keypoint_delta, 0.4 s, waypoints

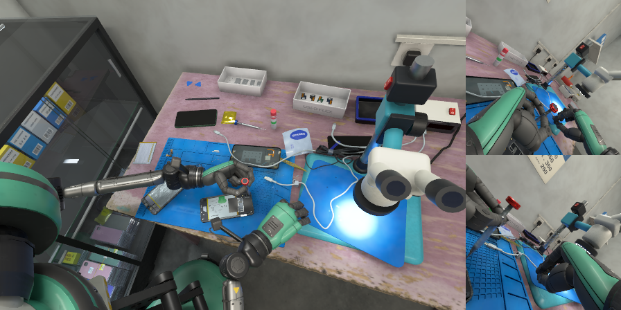R 60 646 214, 49 79 37, 56 -61 56, 0, tips 14 39 124, 22 48 125, 4 50 125, -12 51 122, -28 53 109. L -47 611 268, 75 14 -65, -65 0 -76, 0, tips 19 -37 106, 19 -54 107, 6 -46 62, -10 -43 56, -22 -42 51. Camera 694, -13 84 52, 99 15 0

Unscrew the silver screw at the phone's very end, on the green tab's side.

R501500500497502497502496502t501504499i501502500m500500500r500500500l500501500 L485503479534499542530499555t501485492i503515490m500501501r500500500l500500500
